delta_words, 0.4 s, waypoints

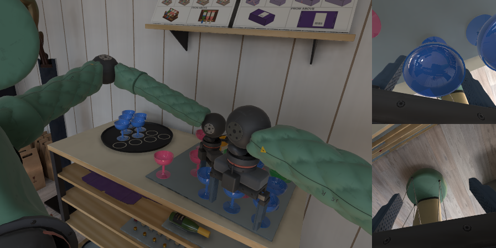R 134 377 428, 0 100 0, 72 0 -69, 110. L 116 506 759, 0 100 0, 33 0 -94, 88. Base. Camera 611, 2 37 93, 100 -6 0

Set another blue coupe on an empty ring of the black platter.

R right 0 tipaway 0 L left 11 up 101 away 24 tipaway 0 close 3 B500500500
